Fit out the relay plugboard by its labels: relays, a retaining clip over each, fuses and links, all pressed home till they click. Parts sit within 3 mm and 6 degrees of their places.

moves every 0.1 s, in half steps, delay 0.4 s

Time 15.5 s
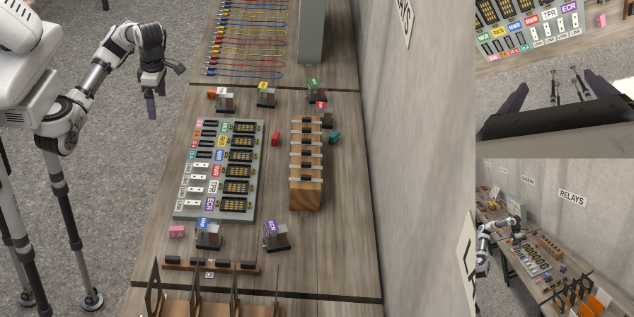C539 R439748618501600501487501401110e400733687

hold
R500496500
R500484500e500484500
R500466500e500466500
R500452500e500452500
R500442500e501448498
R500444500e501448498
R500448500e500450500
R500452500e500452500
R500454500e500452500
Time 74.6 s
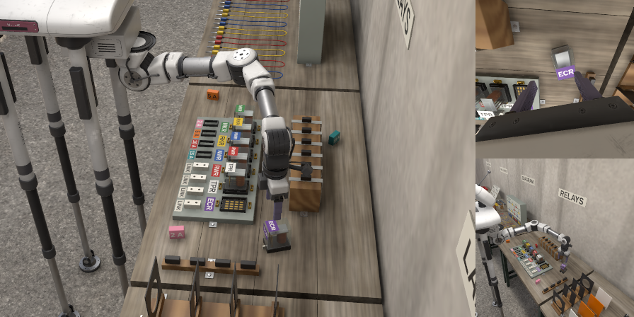C539 R524792555499600501521501402074e503731645

R500500500
hold
hold
hold
R501514498500498500500
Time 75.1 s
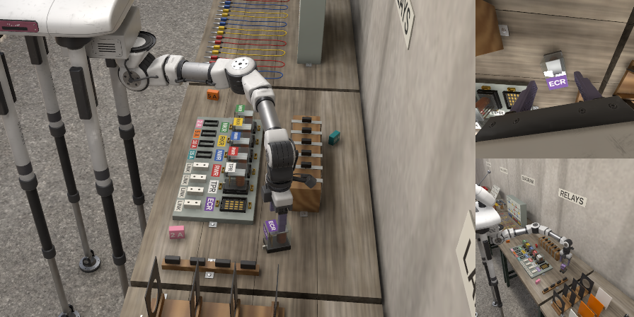C539 R526797551500600500522500402074e502735639

R502530497
R500550496
R499560497
R498556499
R500542500
R500522500
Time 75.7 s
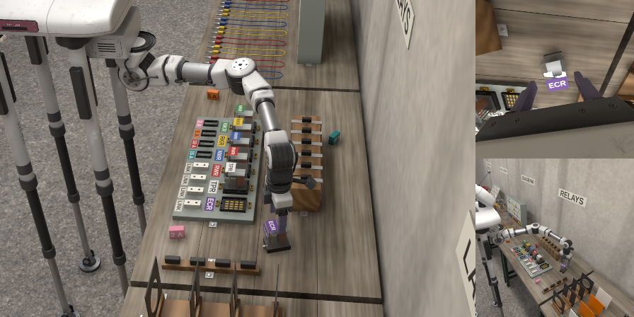C539 R526800551500600500523500403074e502736639

hold
hold
R500500500500500500466
hold
hold
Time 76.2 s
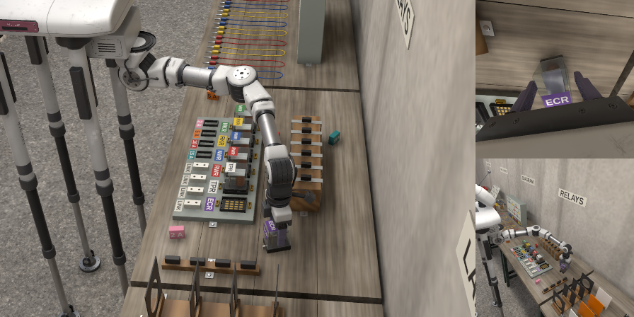C539 R526811551500600500523500403074e503742638

hold
hold
hold
hold
hold
hold
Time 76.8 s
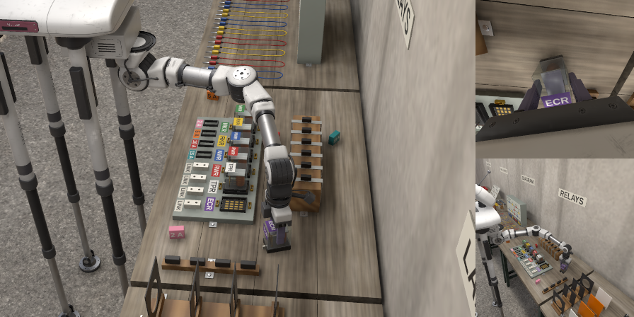C539 R526812551500600500523500403050e503742638

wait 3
R498484503
R492466509500502500500
R477450526500506500500
R461444546500512500500
R446452568500516500500
R436462580500520500500
R427470587501520503500
R427470587501522503500
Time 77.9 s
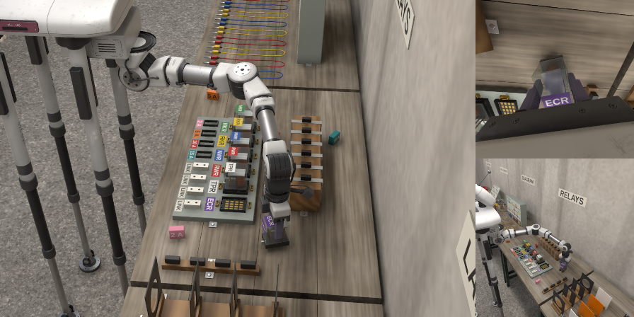C539 R525808552500600500522500402050e503739641

R427470587501522503500
R428476585500520500500
R438496572500516500500e495480567
R451518555500514500500e497494547
R472532532e501510522
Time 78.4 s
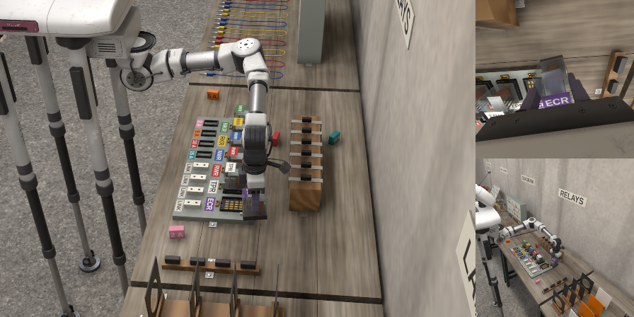C539 R510799570500600500507500400050e506730662

R487532513502504501500e503512507
R498520503
R500506500
hold
hold
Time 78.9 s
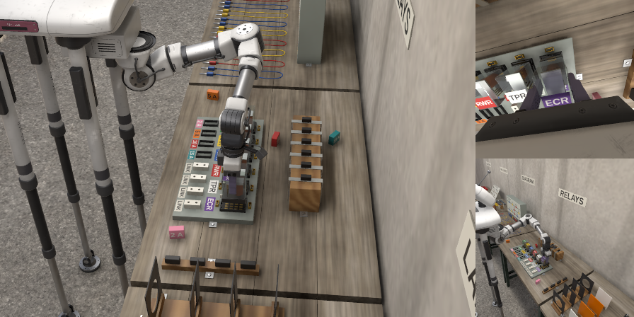C539 R495799588501600500492500400050e506727677

hold
R500504500
R500510500
R498514499
R498516499
R498524499
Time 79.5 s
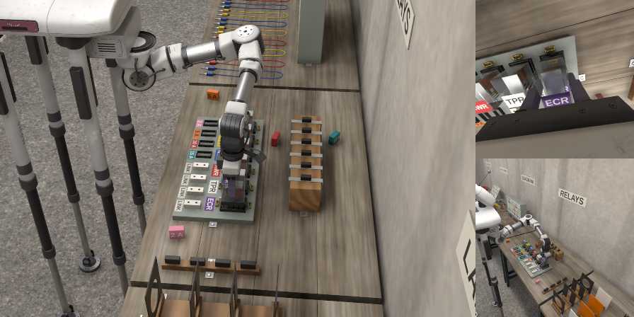C539 R495802588500600500491500400050e506728676

R500532500
R500536500499500502500
R500542500
R499538502
R499536502
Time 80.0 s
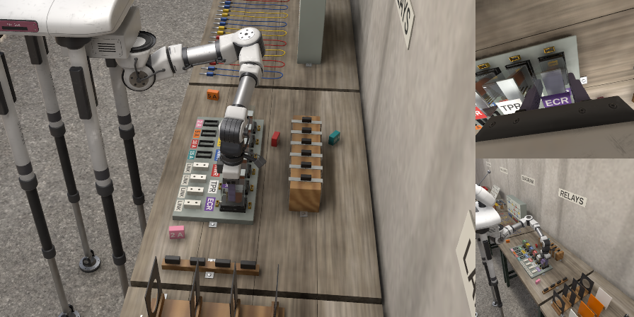C539 R495806588501600501491501400050e507730675

R499518502
R500500500
R500496500
R498494499
hold
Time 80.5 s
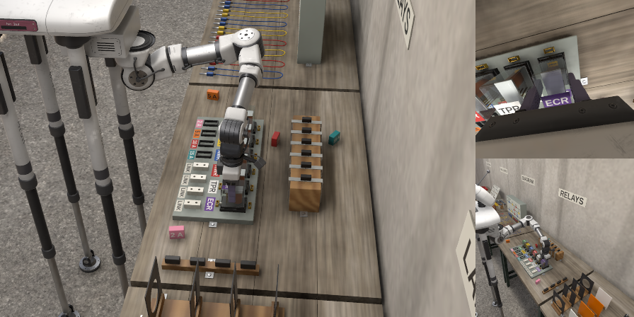C539 R495807588501600500491500400050e507731675

hold
hold
R500498500499500502512
hold
hold
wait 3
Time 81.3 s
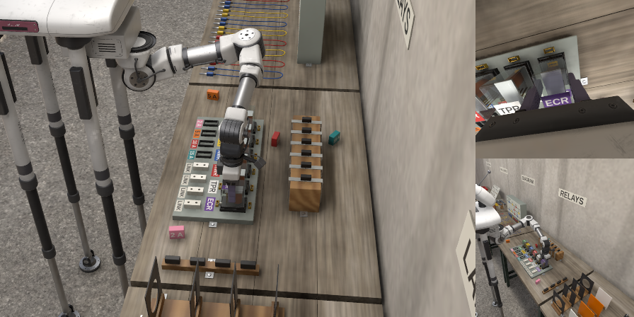C539 R495807588501600500491500400050e507730676

hold
hold
R500484500
R502462501
R509438501
R522426502500500500470
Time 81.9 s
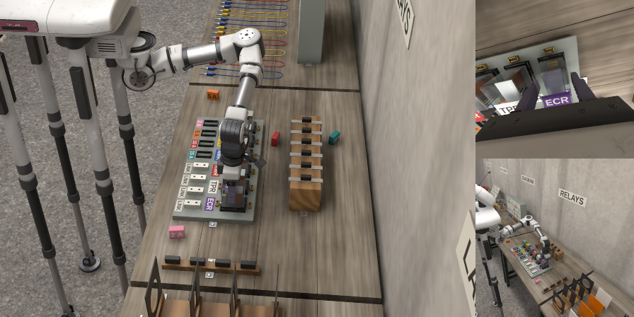C539 R495807588500600500491500400062e507731676

R554434507
R587452510
R608470514
R613480514
R613482514
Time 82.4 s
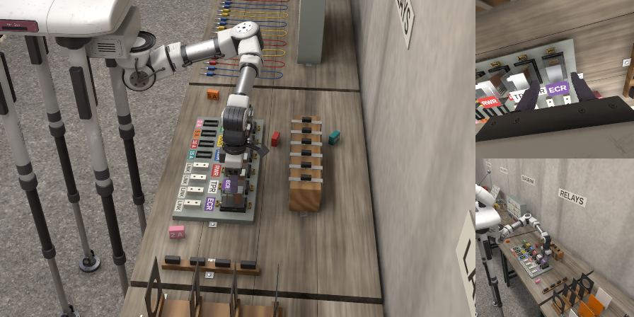C539 R498794588500600499491500400062e505726678

R612482516501500498500
R613482514
R610486515
R598502512
R575518510
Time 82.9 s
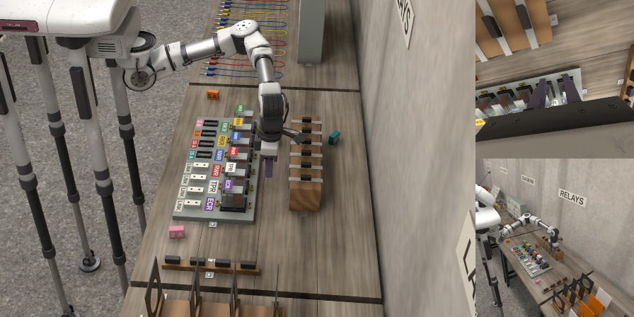C539 R521788591499600500491500400032e505726680

R546530504
R522530502
R506522501
hold
R500500500
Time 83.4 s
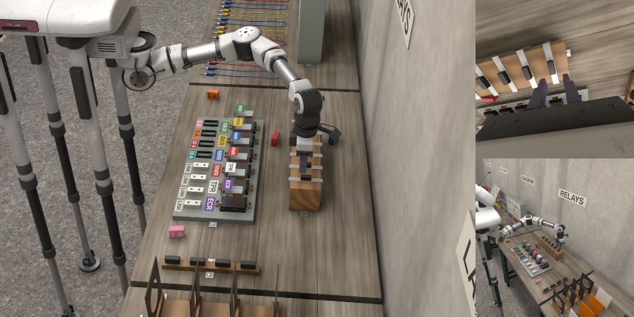C539 R547787595499600500491500400032e506729676

hold
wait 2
R500512500
R501526503
R501536503
R499534502
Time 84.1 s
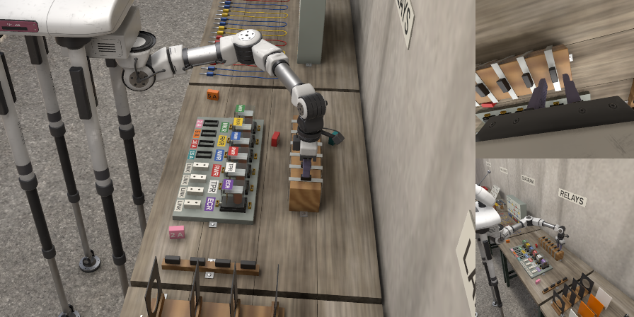C539 R549790595500600500491500400032e507731675

R498522499
hold
hold
R500500500500500500468
hold
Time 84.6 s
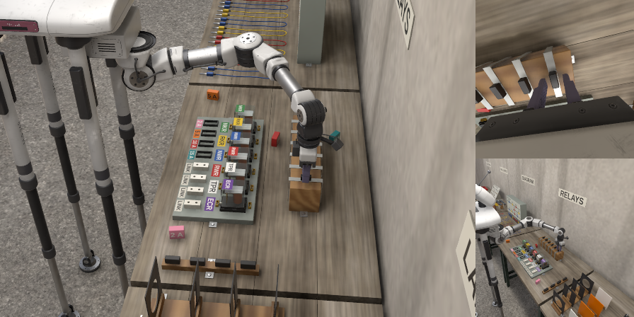C539 R549797596500600500491500400032e507734676

hold
hold
hold
hold
hold
hold
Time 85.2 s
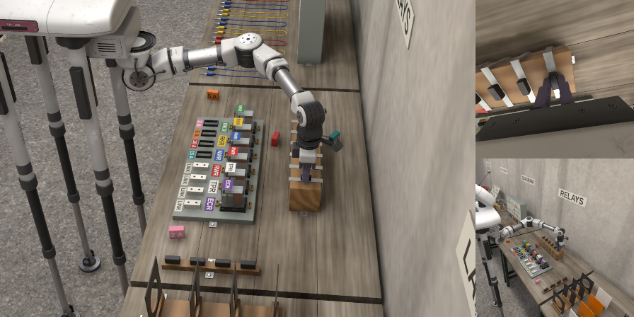C539 R549797596500600500491500400014e507735676

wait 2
R500482500
R500460500
R502434501
R502416501
R500398500
R494392499
R471402494
R442422491
